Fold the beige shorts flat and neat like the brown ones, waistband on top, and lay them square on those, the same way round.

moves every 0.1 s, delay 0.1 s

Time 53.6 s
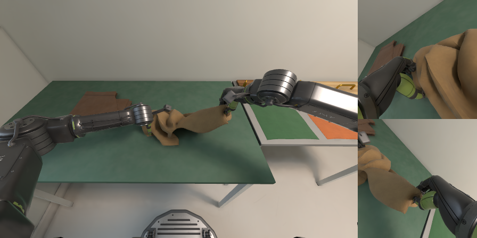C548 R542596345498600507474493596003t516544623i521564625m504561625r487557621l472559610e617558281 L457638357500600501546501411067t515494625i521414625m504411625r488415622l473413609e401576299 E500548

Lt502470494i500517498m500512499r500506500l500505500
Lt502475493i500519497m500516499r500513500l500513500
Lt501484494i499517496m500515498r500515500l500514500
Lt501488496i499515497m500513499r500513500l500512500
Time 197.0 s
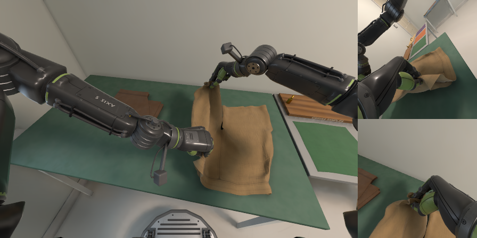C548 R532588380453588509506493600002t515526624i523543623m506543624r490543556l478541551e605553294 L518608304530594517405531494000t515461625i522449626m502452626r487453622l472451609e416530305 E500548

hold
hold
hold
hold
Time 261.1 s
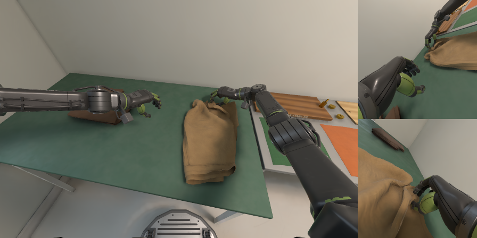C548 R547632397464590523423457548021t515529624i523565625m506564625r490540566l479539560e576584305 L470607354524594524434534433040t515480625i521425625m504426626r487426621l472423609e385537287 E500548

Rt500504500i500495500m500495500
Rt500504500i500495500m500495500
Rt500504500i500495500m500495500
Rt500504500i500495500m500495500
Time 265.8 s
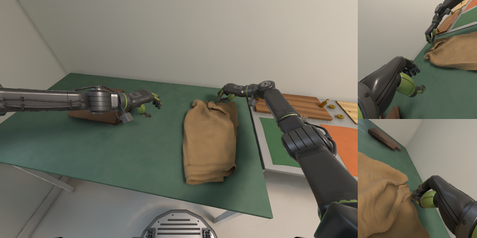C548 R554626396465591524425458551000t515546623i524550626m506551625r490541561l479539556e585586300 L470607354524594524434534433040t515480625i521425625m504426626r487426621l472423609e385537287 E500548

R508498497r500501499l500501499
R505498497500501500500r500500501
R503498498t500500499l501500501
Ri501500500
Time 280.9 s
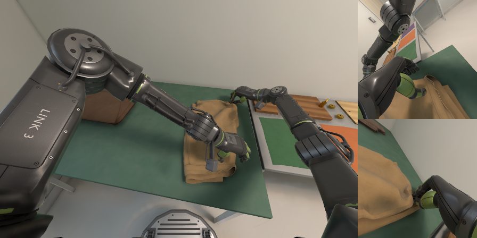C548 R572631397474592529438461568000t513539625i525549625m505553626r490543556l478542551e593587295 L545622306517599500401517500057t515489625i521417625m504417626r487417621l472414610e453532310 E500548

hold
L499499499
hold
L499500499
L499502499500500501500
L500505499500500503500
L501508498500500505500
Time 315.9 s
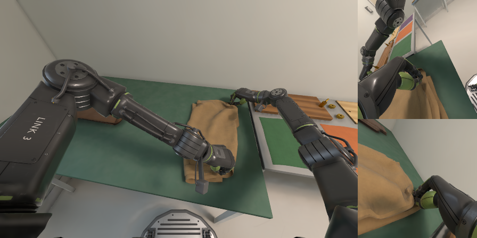C548 R571632395474592529438461568000t513539625i525549625m505553626r490543556l478542551e595589292 L534625297510599501401510491000t515457623i522447625m505447625r487444623l471443610e439547314 E500548

L497489505500499496500t500516501i499486500m499488499r501492499l502489499
L495494512500499495500m499495499r501495499l501495499
L494496519500499495500m500498500
L493497524501498495500
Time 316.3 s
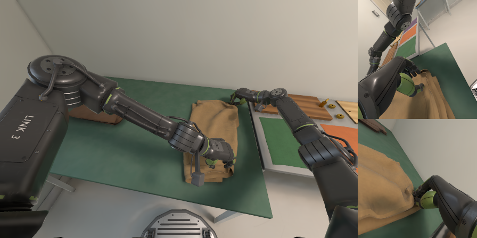C548 R571632395474592529438461568000t513539625i525549625m505553626r490543556l478542551e595589292 L533621301516599501402516490030t515476624i521431625m504430625r488431621l472428610e434544313 E500548

L493497525501498495500
L494498522500499496500
L496499517500500497500
L497499509
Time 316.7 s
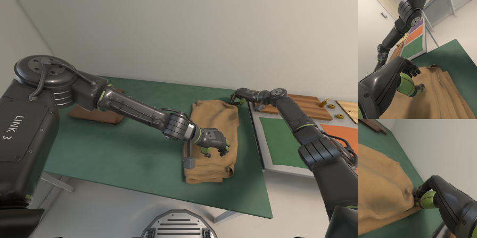C548 R571632395474592529438461568000t513539625i525549625m505553626r490543556l478542551e595589292 L531621311522598502403522488031t515476624i521430625m504430625r488429621l472427609e429544312 E500548

hold
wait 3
Li500499500
Lt515495501i500489501m500495502r500499501
Lt540475492i502465497m499477504r499487502l499496500
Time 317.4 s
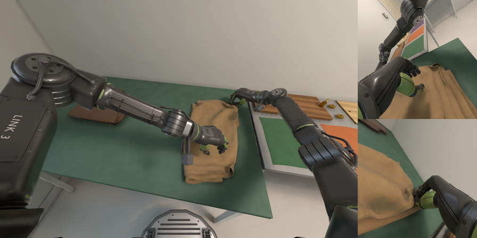C548 R571632395474592529438461568000t513539625i525549625m505553626r490543556l478542551e595589292 L530621313523597502403523488031t515476624i521430625m504430625r488429621l472427609e428543312 E500548

Lt549455477i504446486m500443496r497461499l495482497
Lt534442461i505444473m500430479r496447489l491466489
Lt500442456i503467480m501452479r496444474l490460480
Lt486463472i501487489m501479485l494471481
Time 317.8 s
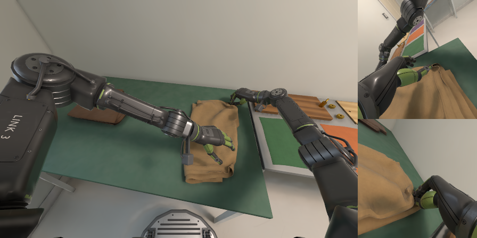C548 R571632395474592529438461568000t513539625i525549625m505553626r490543556l478542551e595589292 L530621313523597502403523488045t570433603i525374613m504373622r485390621l467408606e428543312 E500548

Lt487484489i501494493m500491491l498488490
Lt493496499m500493493l499494494
hold
L498502499t498499500r500499499
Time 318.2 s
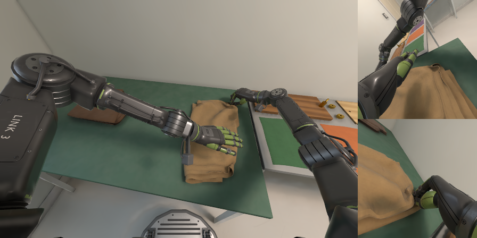C548 R571632395474592529438461568000t513539625i525549625m505553626r490543556l478542551e595589292 L530621313523597502403523488029t557397574i527358598m504348604r483356598l461379588e428543312 E500548

L496507499501499499500l500499498
L494511499501499498500m500500499l500499498
L493514499500500498500
L493516500500500497500m500500499l500499498
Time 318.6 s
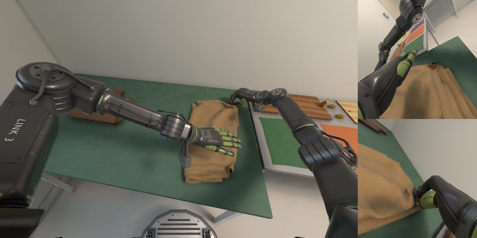C548 R571632395474592529438461568000t513539625i525549625m505553626r490543556l478542551e595589292 L529624313524597503404524488030t556396574i527357597m504347602r482355597l460378586e425549312 E500548

L493519500501500497500t501500500
L493520499501500497500m500500501
L494519499501500497500t499500500l499498498
L496519500501500497500
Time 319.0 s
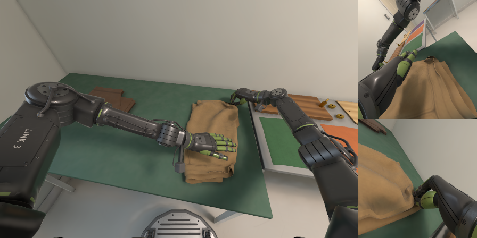C548 R571632395474592529438461568000t513539625i525549625m505553626r490543556l478542551e595589292 L527632313528596503405528488030t556396574i527357597m504346601r482355597l461379588e421560311 E500548

L497519500501500497500l499498497
L498519499500500498500t501500500m500500499l500498498
L498519499l500500499
L499518499m500500499l500501501
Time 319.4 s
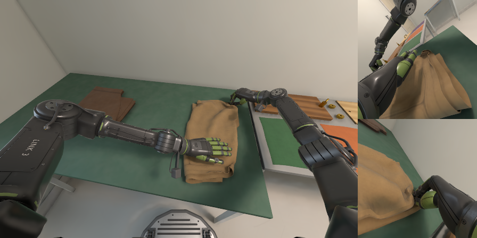C548 R572632395474592529438461568000t513539625i525549625m505553626r490543556l478542551e595589292 L526641313532595504406532488030t555396574i527357597m504347602r482355597l460376584e418571309 E500548

L500515500l500501501
L500512499
L499508499
L499503499
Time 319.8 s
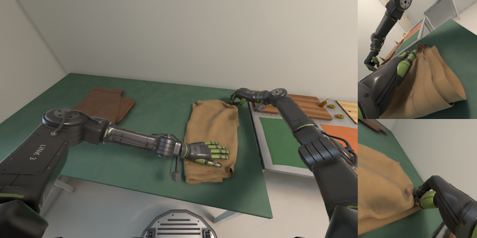C548 R572632395474592529438461568000t513539625i525549625m505553626r490543556l478542551e595589292 L526648313532595504406532488030t556396574i527357597m504347601r482355597l460377585e419577308 E500548

L499500499
hold
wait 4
L499500499
hold
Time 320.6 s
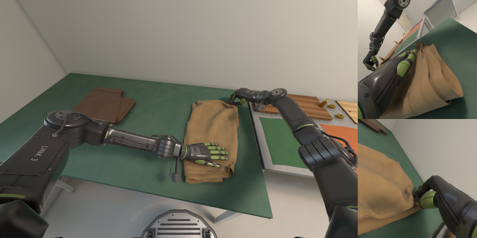C548 R572632395474592529438461568000t513539625i525549625m505553626r490543556l478542551e595589292 L526649313532595504406532488030t556396574i527357597m504347601r482355597l460377585e419578307 E500548

L499501499
hold
L499501499
L499501500
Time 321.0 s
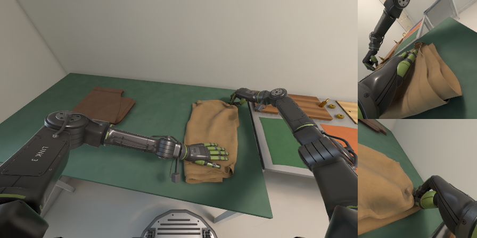C548 R571632395474592529438461568000t513539625i525549625m505553626r490543556l478542551e595589292 L525650313532595504406532488030t556396574i527357597m504347601r482355597l460377585e419578307 E500548

L498501499m500500501
L498501497
L497501496
L496501495
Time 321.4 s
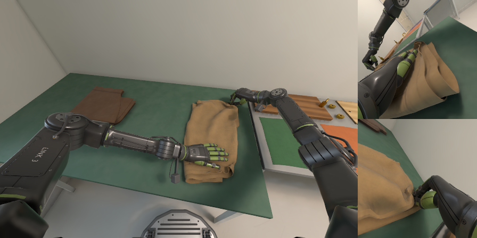C548 R572632395474592529438461568000t513539625i525549625m505553626r490543556l478542551e595589292 L525651312532595504406532488030t556396574i527357596m504345601r482355597l460377585e419579307 E500548

L495501494m500502502
L495500494i500500501
L495500493r500501501
L495500493m501503503
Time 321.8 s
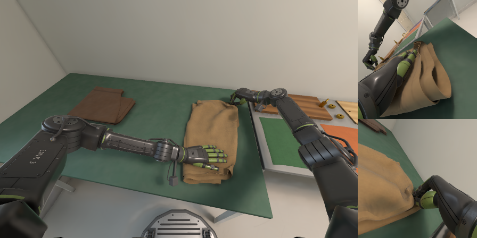C548 R572632395474592529438461568000t513539625i525549625m505553626r490543556l478542551e595589292 L523651311532595504406533488031t556396574i527356596m504346601r482354597l460377585e416581306 E500548

L495500493
L495501493
L495501493i500501501r500501501
L495500493m502503503
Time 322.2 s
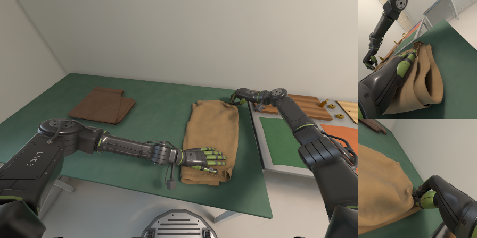C548 R572632395474592529438461568000t513539625i525549625m505553626r490543556l478542551e595589292 L522651308533594504406533488031t556396574i526356596m504346601r482355597l460377585e414582304 E500548

L495500493m502503504
L495500493
L495501493i501501501
L495501493
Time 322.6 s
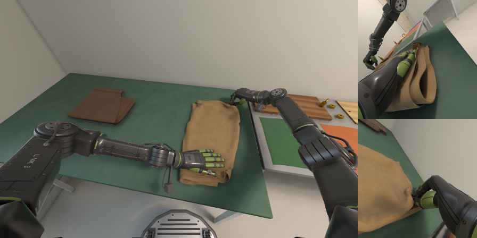C548 R572632395474592529438461568000t513539625i525549625m505553626r490543556l478542551e595589292 L520651306533594504406533488030t556396574i526356597m504346601r482355597l460377585e412584302 E500548

L496500494
L497500495i500501501m502504504
L497501496r501501501
hold
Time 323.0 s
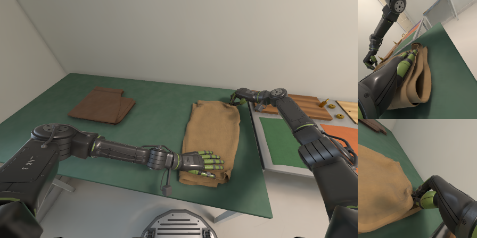C548 R572632395474592529438461568000t513539625i525549625m505553626r490543556l478542551e595589292 L519651304533594504406533488030t556396574i527357597m504346602r482355597l460377585e410585301 E500548

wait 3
L499502499
L499503499
L499503498
L499503498500500501500i500501501m502504505
